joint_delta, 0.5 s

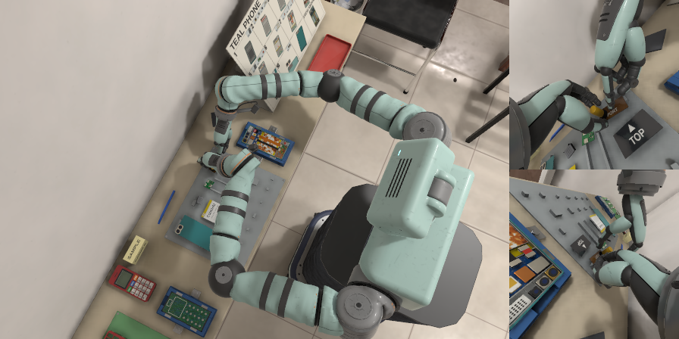R joints 72 33 -44 63 121 -89 -33, 593 -70 7, 0 4 -100, -3 100 4, 0, tips 26 68 77, 18 101 99, 4 34 54. L joints 87 33 -74 92 70 -97 113, 585 13 25, 6 3 -100, -100 -4 -6, 26, tips 12 -20 105, 20 -58 106, 6 -59 106. Torso joints 195. Base. Camera 302 305 1257, 13 -26 -96, -90 -44 0

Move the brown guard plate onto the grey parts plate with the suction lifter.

R504495488494486497506500t500500499i499488505m500500500 L500500501498501501498487t501494500i500506500m500506500 B500500500
